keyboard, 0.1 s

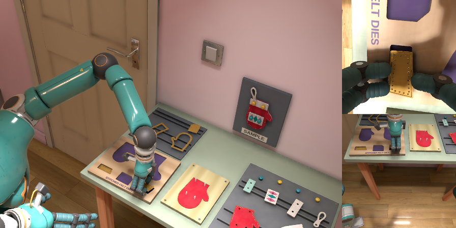R -219 766 549, 44 60 67, 86 -6 -51, 126, tips 0 -75 146, 12 74 147, -12 74 147. L -48 1034 842, -1 100 -2, 46 2 89, 21, tips 0 21 130, 12 -16 130, -12 -17 131. Base. Camera 1053, 3 64 77, 100 -4 0

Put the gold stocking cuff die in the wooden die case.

L> f2 x15
